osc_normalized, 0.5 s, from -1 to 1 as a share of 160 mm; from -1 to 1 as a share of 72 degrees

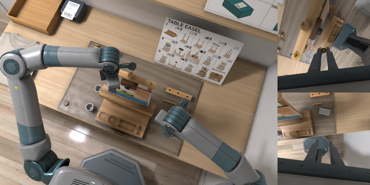R 424 -180 366, 0 0 -100, -20 -98 0, 34. L 499 120 342, -12 -1 -99, -78 -61 10, 18. Camera 235 -135 1455, 25 12 -96, 43 -90 0

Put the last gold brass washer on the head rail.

[0.000, -0.005, -0.001, 0.000, 0.000, 0.000, 0.47, 0.420, -0.639, 0.248, 0.027, 0.054, 0.199, 0.88]
